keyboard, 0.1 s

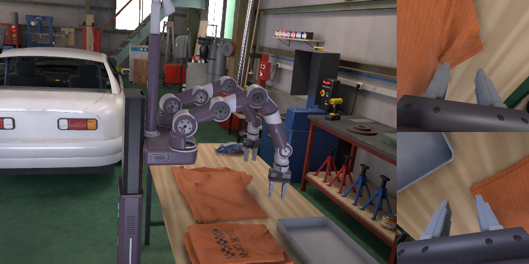R 408 706 1542, -1 100 0, -100 -1 8, 45. L 349 703 2013, -1 100 -1, 88 2 47, 46. Base. Camera 1654, 2 27 96, 100 -7 0

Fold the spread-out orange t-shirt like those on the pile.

R> a6 f14 w6 q3 L> d5 f14 w7 e2
